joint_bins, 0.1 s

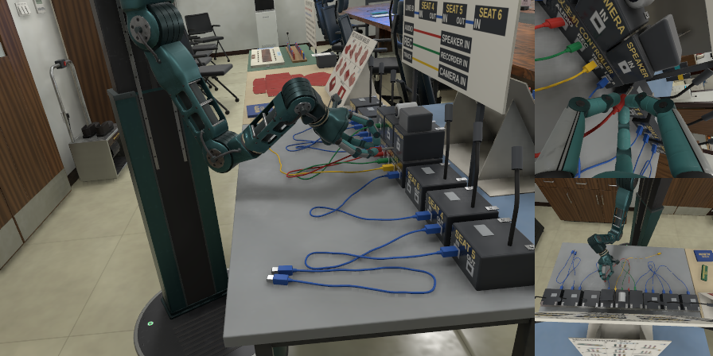R joints -34 19 113 49 -110 42, 413 383 123, 41 73 -55, 89 -19 42, 10, tips 0 -15 151, 9 5 150, -13 7 152. Torso joints 588. Base. Camera 1131 -271 508, -81 40 -43, 49 87 -10

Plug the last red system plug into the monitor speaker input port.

123 126 128 126 131 128 0 128 128 128 128 128 128 128 128 128 128 128 128 128
